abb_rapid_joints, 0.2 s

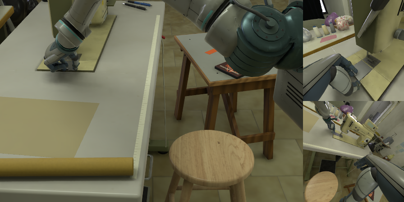R joints 136 35 61 117 82 55 -147, 478 19 977, 0 0 -100, 82 57 0, 93, tips 15 -10 122, 21 103 119, 4 105 123, -13 105 119, -28 101 98. L joints 128 38 -10 78 4 -3 21, 635 513 790, 36 -32 -88, -57 -82 7, 21, tips 15 -29 122, 24 -66 123, 6 -64 122, -8 -32 78, -18 -32 71. Torso joints 711. Camera -546 548 1351, 83 -21 -51, -24 -97 -1
T_ROB_R: MoveAbsJ [135.9,34.6,61.2,116.8,81.9,54.8,-147.1], vmax, fine, tool0;
T_ROB_R: g_MoveTo 93.1;
T_ROB_R: Set_thumb [14.9,-9.7,122.0];
T_ROB_R: Set_index [21.3,103.4,119.1];
T_ROB_R: Set_middle [4.0,105.1,122.9];
T_ROB_R: Set_ring [-12.5,105.4,119.5];
T_ROB_R: Set_little [-28.4,101.5,98.4];
T_ROB_L: MoveAbsJ [128.1,38.0,-9.7,77.6,4.0,-2.7,20.9], vmax, fine, tool0;
T_ROB_L: g_MoveTo 21.1;
T_ROB_L: Set_thumb [14.9,-28.9,122.3];
T_ROB_L: Set_index [24.0,-66.0,123.1];
T_ROB_L: Set_middle [6.1,-64.1,122.3];
T_ROB_L: Set_ring [-8.4,-31.9,78.0];
T_ROB_L: Set_little [-18.4,-32.1,70.5];
Set_torso [711.2];

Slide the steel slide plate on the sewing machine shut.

T_ROB_R: MoveAbsJ [135.7,34.6,61.1,116.5,82.0,54.7,-147.3], vmax, fine, tool0;
T_ROB_L: MoveAbsJ [126.6,37.2,-8.8,76.1,4.6,-3.2,21.5], vmax, fine, tool0;
T_ROB_L: g_MoveTo 24.3;
T_ROB_L: Set_thumb [14.7,-29.2,122.5];
T_ROB_L: Set_index [23.9,-66.1,123.1];
T_ROB_L: Set_middle [8.1,-71.1,124.3];
T_ROB_L: Set_ring [-8.4,-31.4,77.1];
T_ROB_L: Set_little [-17.7,-32.0,70.2];
